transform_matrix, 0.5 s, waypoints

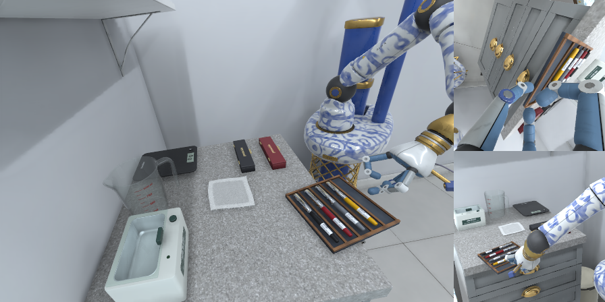R 491 202 14, 48 -47 -74, 52 -53 67, 9, tips 0 0 147, 16 10 108, -17 9 108. Camera 1015 184 438, -62 -56 -54, -61 78 -12
matrix: 0.709 0.521 0.475 0.491 0.705 -0.530 -0.471 0.202 0.007 0.669 -0.743 0.014; gripper: 0.009; thumb: 0.000 0.000 0.147; index: 0.016 0.010 0.108; middle: -0.017 0.009 0.108

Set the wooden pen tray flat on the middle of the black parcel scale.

matrix: 0.708 0.523 0.474 0.488 0.706 -0.529 -0.471 0.203 0.005 0.668 -0.744 0.006; index: 0.016 0.009 0.108; middle: -0.016 0.009 0.109
